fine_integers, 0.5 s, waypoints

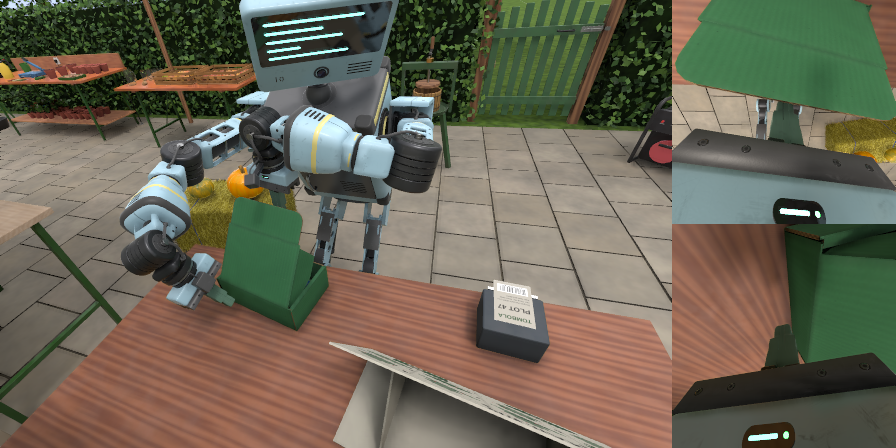R 620 -67 90, -26 37 -89, -96 3 29, 0. L 422 -1 225, -1 -1 -100, -15 -99 1, 0. Base. Camera 944 380 657, -72 -33 -62, -35 93 -9
62025,-6680,8964,-20292,22089,7093,0,42203,-95,22457,31190,-2372,-129,0,0,0,0

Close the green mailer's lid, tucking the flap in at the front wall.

60104,-3733,8091,-20294,22088,7092,23,43206,-247,19639,31191,-2368,-129,0,-7,1,0
